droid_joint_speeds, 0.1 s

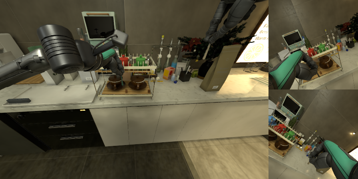R joints 131 70 -75 123 79 -88 52, 440 -229 443, 38 0 -93, 93 1 38, 0, tips 16 41 124, 24 51 126, 6 52 125, -10 43 56, -22 42 51. L joints 91 51 -63 133 46 -82 84, 481 58 315, 41 -32 -86, -91 -6 -41, 0, tips 15 -39 124, 24 -51 125, 7 -52 125, -10 -43 56, -22 -42 51. Torso joints 263. Base. Head 0 30. Camera 137 0 473, 81 0 -58, 0 -100 0

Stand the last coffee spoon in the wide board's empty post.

[0.00, 0.00, 0.00, 0.00, 0.00, 0.00, 0.00, 1.00, 0.000, 0.000, 0.000, 0.000, 0.000, 0.000, 0.000, 0.000, 0.000, 0.000, 0.000, 0.000, 0.000, 0.000, 0.000, -0.36, -0.40, -0.34, -0.01, -0.81, 0.16, 0.60, 1.00, 0.000, 0.000, 0.000, 0.000, 0.000, 0.000, 0.000, 0.000, 0.000, 0.000, 0.000, 0.000, 0.000, 0.000, 0.000, 0.000, 0.000, 0.000, 0.00, 0.00, 0.00]
